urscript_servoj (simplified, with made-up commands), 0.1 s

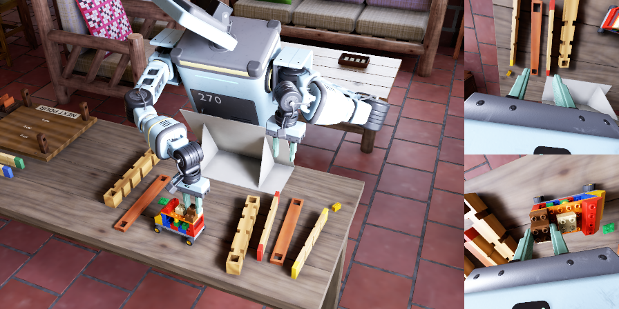R joints 108 -6 -96 59 89 -83 -110, 532 82 134, 2 1 -100, -7 -100 -1, 31. L joints 109 70 -63 122 103 -110 51, 380 336 314, 1 -1 -100, -6 -100 1, 43. Torso joints 445. Base. Camera 1618 722 1244, -74 -34 -58, -40 92 -2
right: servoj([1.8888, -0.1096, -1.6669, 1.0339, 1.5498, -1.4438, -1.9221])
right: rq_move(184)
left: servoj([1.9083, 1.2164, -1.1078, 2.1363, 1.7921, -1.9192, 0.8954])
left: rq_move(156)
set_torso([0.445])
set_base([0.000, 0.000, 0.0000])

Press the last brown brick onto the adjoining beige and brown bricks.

right: servoj([1.8647, -0.1144, -1.6864, 1.0264, 1.5371, -1.4268, -1.9240])
right: rq_move(254)
left: servoj([1.9115, 1.2131, -1.1064, 2.1290, 1.7920, -1.9228, 0.8920])
set_torso([0.443])
set_base([0.000, 0.000, 0.0001])
